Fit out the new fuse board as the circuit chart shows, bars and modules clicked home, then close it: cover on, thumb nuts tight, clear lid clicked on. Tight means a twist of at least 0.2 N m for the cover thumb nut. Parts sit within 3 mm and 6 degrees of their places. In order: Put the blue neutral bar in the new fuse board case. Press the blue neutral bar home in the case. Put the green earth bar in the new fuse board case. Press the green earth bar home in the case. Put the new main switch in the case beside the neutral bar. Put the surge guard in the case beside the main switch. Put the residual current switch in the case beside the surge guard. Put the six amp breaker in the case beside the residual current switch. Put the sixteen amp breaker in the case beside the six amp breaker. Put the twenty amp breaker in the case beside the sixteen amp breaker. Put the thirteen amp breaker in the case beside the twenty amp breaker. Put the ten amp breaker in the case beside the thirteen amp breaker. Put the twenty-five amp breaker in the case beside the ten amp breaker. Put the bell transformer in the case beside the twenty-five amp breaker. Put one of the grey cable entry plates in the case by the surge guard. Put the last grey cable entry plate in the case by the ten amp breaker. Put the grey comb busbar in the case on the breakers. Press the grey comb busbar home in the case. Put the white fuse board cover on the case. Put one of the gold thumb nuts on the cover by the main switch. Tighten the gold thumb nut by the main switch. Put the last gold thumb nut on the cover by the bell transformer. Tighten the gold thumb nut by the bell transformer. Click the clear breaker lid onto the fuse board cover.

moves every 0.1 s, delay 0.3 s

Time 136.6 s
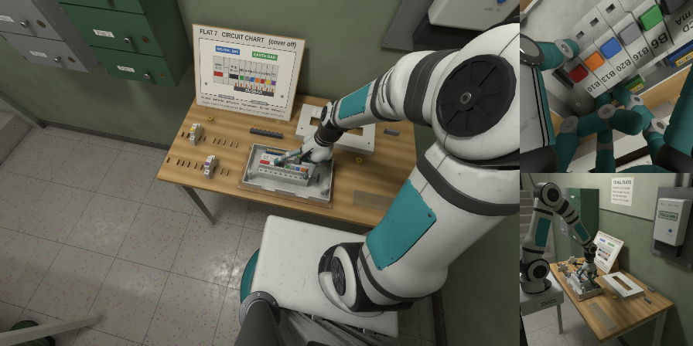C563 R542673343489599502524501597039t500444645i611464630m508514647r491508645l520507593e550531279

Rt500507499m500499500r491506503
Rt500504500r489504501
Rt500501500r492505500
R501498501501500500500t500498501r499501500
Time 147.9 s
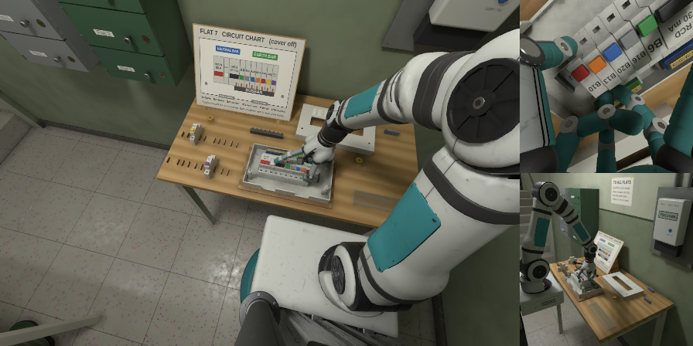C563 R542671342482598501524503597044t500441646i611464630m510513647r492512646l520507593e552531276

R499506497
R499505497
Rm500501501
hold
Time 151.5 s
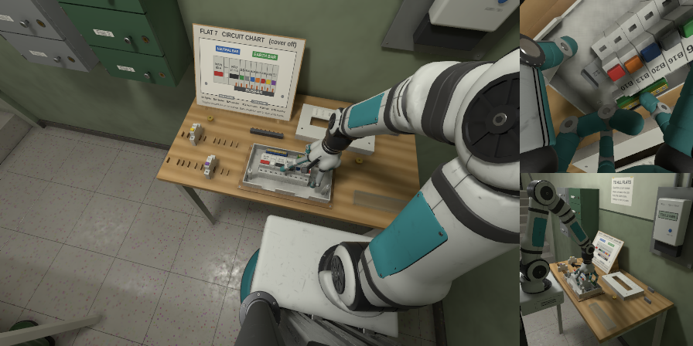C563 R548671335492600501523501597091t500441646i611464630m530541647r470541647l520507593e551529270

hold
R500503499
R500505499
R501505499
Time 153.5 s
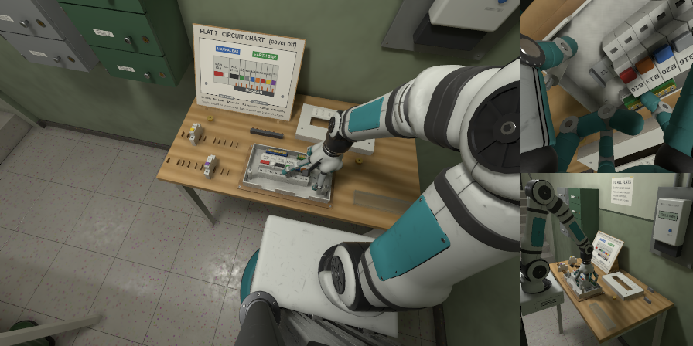C563 R549671333495600501523500597091t500441646i611464630m531541647r470541647l520507593e551529269

R481479508
R468485515500500501500
R459492520
R454497522
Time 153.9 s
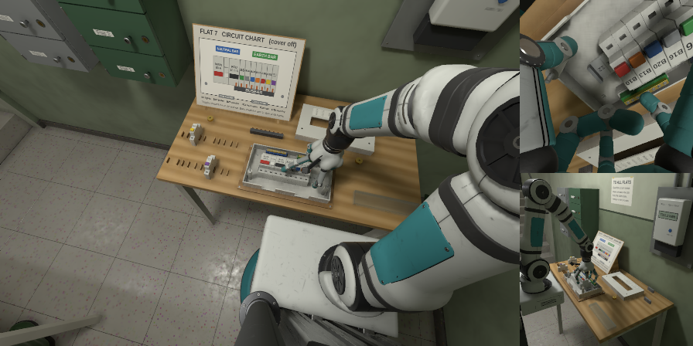C563 R548666334495600501523500597091t500441646i611464630m530541647r470541647l520507593e551528265

R452499523500500501500
R452500523500500502500
R452500523
R452499523501500502500
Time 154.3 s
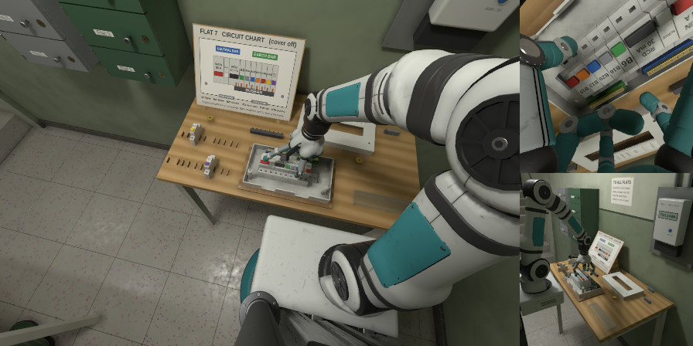C563 R531662342495600501523500597091t500441646i611464630m530541647r470541647l520507593e547529270

R452499523
R453499523
R452499523501501502500
R452499523
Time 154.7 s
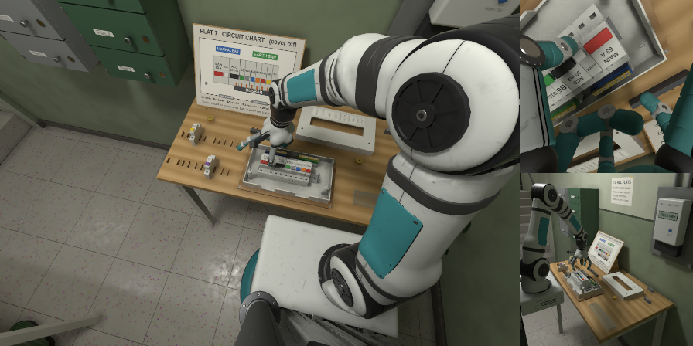C563 R509662353494600501523501597091t500441646i611464630m530541647r470541647l520507593e540532280

R452499523
R453499522
R453499522501500502500
R453499522
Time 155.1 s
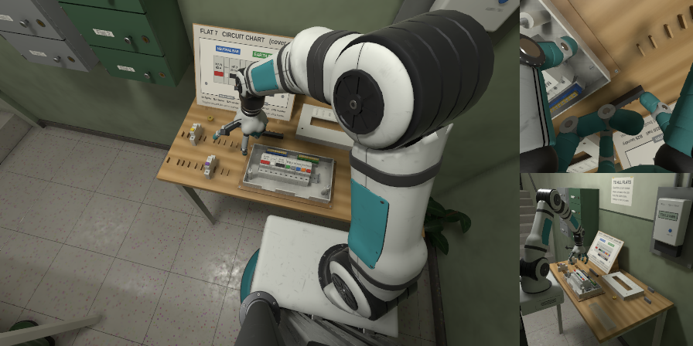C563 R488662364492600502524500597091t500441646i611464630m530541647r470541647l520507593e531539290

R452499522
R452499523
R452499523501500502500
R454500521
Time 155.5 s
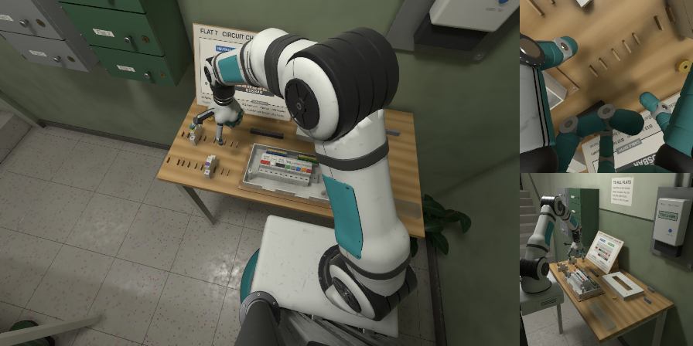C563 R467662374491600502524500597091t500441646i611464630m530541647r470541647l520507593e520548299

R463505517
R473509513
R485511507
R495511501
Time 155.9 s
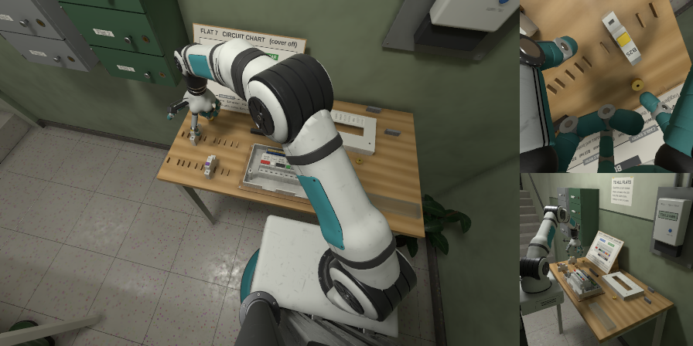C563 R445662385490600502524500597091t500441646i611464630m530541647r470541647l520507593e509562307

R500506499
hold
R501498499500500501500
hold
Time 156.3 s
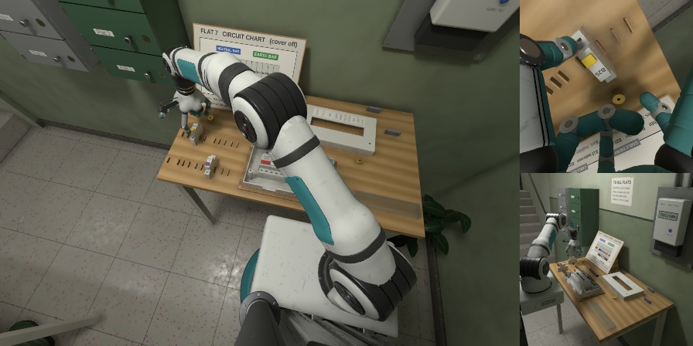C563 R438668388490599502524500597091t500441646i611464630m530541647r470541647l520507593e504571311

R501499499
Rm494492500r507491500
Rm494493503r505493503
Rm494493503r505493503
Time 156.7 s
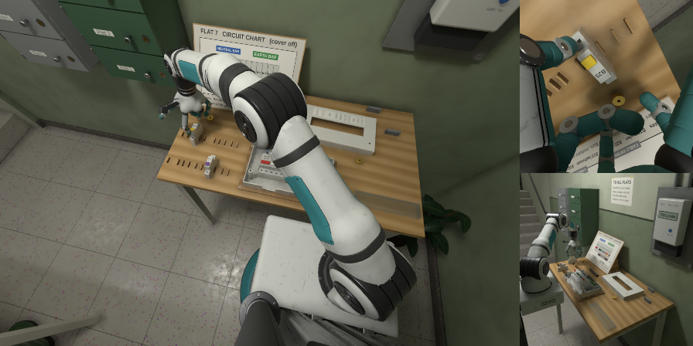C563 R437668389489599502524500597091t500441646i611464630m530541647r470541647l520507593e504571311

Rm494493502r505492502
Rm494491501r506492501
Rm493490500r507490500
Rm493489499r508490499
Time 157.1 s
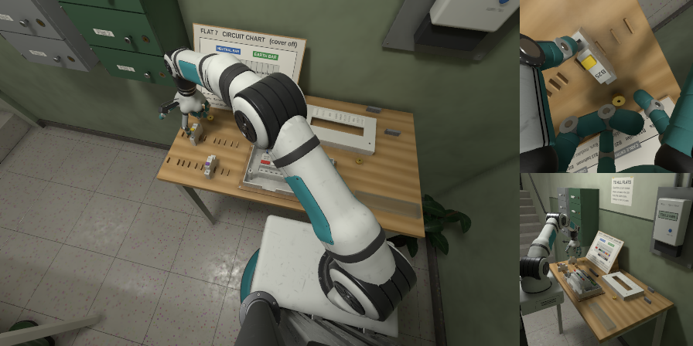C563 R437668389489599502524500597080t500441646i611464630m525535649r475534649l520507593e504571311

Rm492488498r508489498
Rm492488497r508488497
hold
hold
